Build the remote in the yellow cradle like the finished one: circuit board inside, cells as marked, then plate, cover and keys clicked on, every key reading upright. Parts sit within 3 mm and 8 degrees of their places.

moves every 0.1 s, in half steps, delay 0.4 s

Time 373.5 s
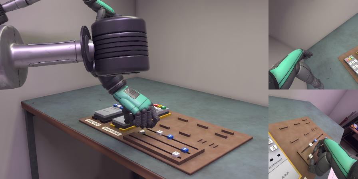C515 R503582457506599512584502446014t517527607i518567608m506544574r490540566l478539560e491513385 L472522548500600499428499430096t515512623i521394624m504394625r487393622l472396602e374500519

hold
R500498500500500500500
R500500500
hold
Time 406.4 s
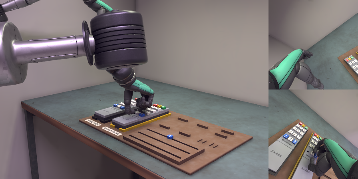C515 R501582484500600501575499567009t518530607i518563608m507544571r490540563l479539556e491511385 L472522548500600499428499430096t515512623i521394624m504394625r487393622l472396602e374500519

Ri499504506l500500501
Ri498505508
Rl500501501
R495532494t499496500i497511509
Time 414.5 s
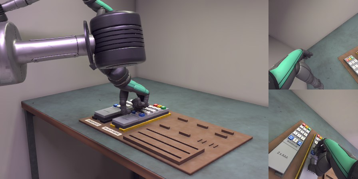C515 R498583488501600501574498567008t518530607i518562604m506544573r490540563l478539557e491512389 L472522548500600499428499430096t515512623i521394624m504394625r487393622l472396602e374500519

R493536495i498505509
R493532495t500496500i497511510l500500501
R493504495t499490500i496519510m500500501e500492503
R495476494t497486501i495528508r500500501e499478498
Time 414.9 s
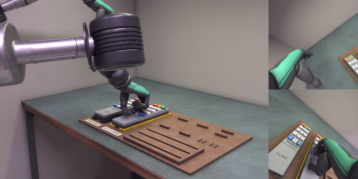C515 R498584488502600503575496567007t518530607i519561602m506544573r490540565l478539558e491513389 L472522548500600499428499430096t515512623i521394624m504394625r487393622l472396602e375500519

R500458497t496483508i495537511
R503444498t497489508
R502424486i501502503
R500408474t501497502i502488500
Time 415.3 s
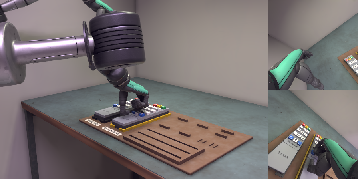C515 R497581487501600501574498567022t517521607i516573611m506543574r490540566l478539559e491511388 L472522548500600499429499430096t515512623i521394624m504394625r487393622l472396602e374501519

R501402463t501499501i502487499e498464456
R505406455e496462450
R506410449
R505414445i500499500
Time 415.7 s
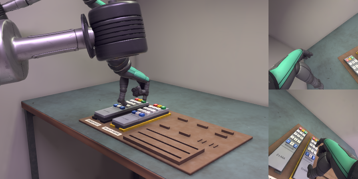C515 R498567485500600501574499567042t514510615i514591617m506543574r490540566l478539559e491506384 L472522548500600499428499430096t515512623i521394624m504394625r487393622l472396602e375501519

R504436451
R504454463
R502476480
hold
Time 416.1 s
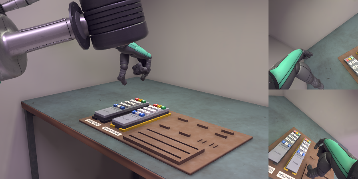C515 R498548475500600501574499567040t515510616i515585616m506543574r490540566l478539559e490499372 L472522548500600499428499430096t515512623i521394624m504394625r487393622l472396602e374500519

hold
hold
hold
hold
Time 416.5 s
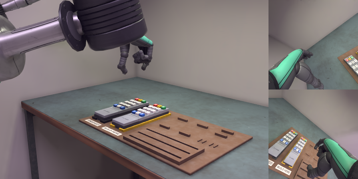C515 R499542470500600500574500567039t515510616i515584616m506543574r490540566l478539559e489499367 L472522548500600499428499430096t515512623i521394624m504394625r487393622l472396602e374500519

hold
hold
hold
hold
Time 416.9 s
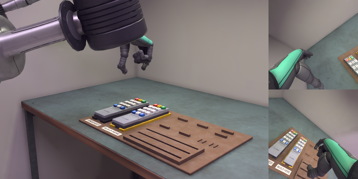C515 R499542470500600500574500567039t515510616i515584616m506543574r490540566l478539559e489499368 L472522548500600499428499430096t515512623i521394624m504394625r487393622l472396602e374500519

hold
hold
hold
hold
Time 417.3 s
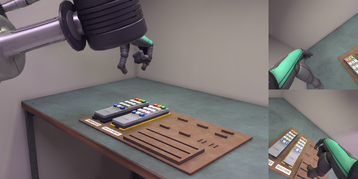C515 R499542470500600500574500567039t515510616i515584616m506543574r490540566l478539559e489499368 L472522548500600499428499430096t515512623i521394624m504394625r487393622l472396602e374500519

done
